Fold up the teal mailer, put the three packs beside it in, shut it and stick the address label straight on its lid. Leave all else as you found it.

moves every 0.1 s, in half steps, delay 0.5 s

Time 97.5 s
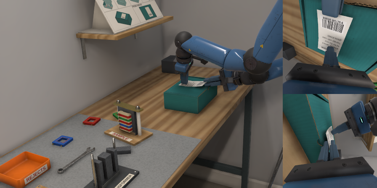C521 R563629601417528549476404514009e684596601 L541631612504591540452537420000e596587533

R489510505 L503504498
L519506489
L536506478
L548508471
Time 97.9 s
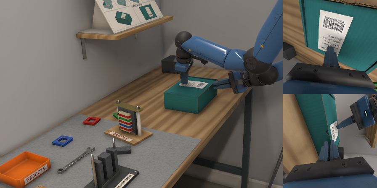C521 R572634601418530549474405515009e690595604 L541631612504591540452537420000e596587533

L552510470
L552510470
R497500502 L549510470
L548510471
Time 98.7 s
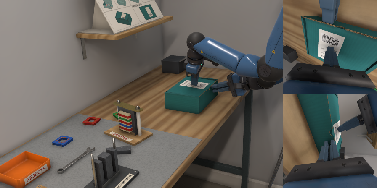C521 R571636601418530549474405515008e689596603 L552631605502591542452537421000e605592525

hold
R516474504 L498472478499498505500
R537450510500500500532 L492438456499496514540
R543440525 L482434432502494518540
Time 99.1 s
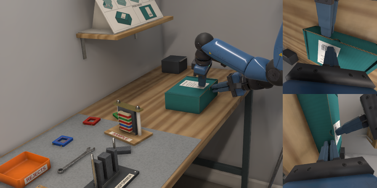C521 R571636601418530549474405515008e689596603 L559632601502591541452537420000e611594520

R541440540 L473450411502494518540
R536440548 L468462402502494518540
R533440550 L468464402500496516540
R531440551 L466464402500496516539
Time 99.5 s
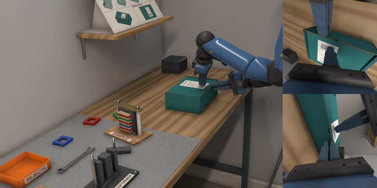C521 R573633602418531549474405516009e691595604 L558628598499591541452535420000e612594519

R531446547 L470466408500494516500
R520466530 L483478442500496512500
hold
hold
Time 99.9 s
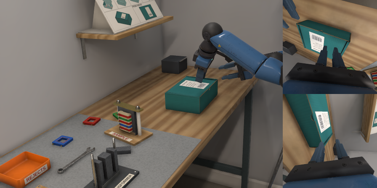C521 R582620611418531548474405516040e703592608 L553617579485590542451530418028e618596511

hold
L497500499
hold
R502498499
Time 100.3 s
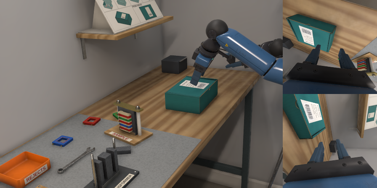C521 R587610619418531549474405516040e714589606 L548611564476587542450526417059e624596506

hold
hold
hold
hold
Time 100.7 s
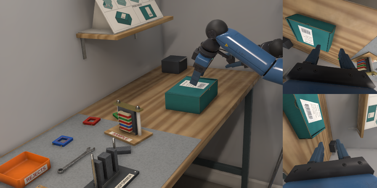C521 R587611619418530549474405515040e713589606 L547611564476587542450526417059e624596506

hold
hold
hold
hold
hold
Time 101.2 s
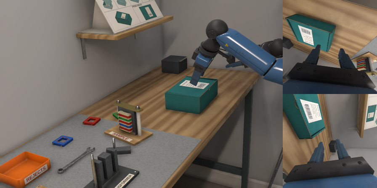C521 R587610619418530549474405515040e714589606 L547611564476587542450526417059e624596506

hold
hold
hold
hold
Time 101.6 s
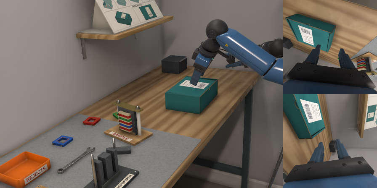C521 R587610619418530549474405515040e714589606 L547611564476587542450526417059e624596506

hold
hold
hold
hold
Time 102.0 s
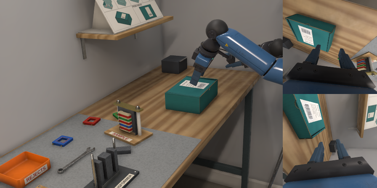C521 R587610619418530549474405515040e714589606 L547611564476587542450526417059e624596506

done
